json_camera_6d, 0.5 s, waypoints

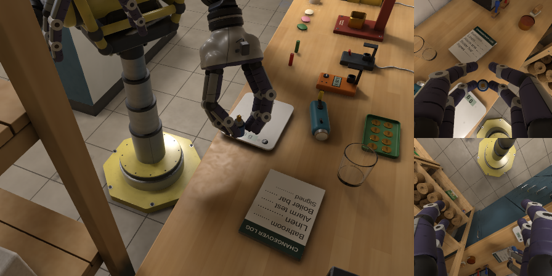R -293 -274 908, 1 69 72, 85 -39 36, 202, tips 29 -117 235, 29 116 235, -29 116 235, -29 -116 235. L 87 -31 853, 17 97 18, -96 20 -18, 27, tips 29 26 235, 29 -26 234, -29 -28 235, -29 28 235. Camera 733, -1 -70 -72
{"right": {"position": [-0.293, -0.274, 0.908], "rotation": [-0.533, -0.605, 0.592, 0.846, -0.390, 0.363], "gripper": 0.202, "thumb": [0.029, -0.117, 0.235], "index": [0.029, 0.116, 0.235], "middle": [-0.029, 0.116, 0.235], "ring": [-0.029, -0.116, 0.235]}, "left": {"position": [0.087, -0.031, 0.853], "rotation": [0.214, 0.139, -0.967, -0.962, 0.200, -0.184], "gripper": 0.027, "thumb": [0.029, 0.026, 0.235], "index": [0.029, -0.026, 0.234], "middle": [-0.029, -0.028, 0.235], "ring": [-0.029, 0.028, 0.235]}}

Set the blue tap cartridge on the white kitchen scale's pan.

{"right": {"position": [-0.293, -0.274, 0.908], "rotation": [-0.533, -0.604, 0.592, 0.846, -0.387, 0.367], "gripper": 0.202, "thumb": [0.029, -0.117, 0.235], "index": [0.029, 0.116, 0.235], "middle": [-0.029, 0.116, 0.235], "ring": [-0.029, -0.116, 0.235]}, "left": {"position": [0.146, -0.099, 0.932], "rotation": [0.221, 0.167, -0.961, -0.961, 0.203, -0.185], "gripper": 0.027, "thumb": [0.029, 0.026, 0.235], "index": [0.029, -0.026, 0.235], "middle": [-0.029, -0.018, 0.232], "ring": [-0.029, 0.018, 0.232]}}
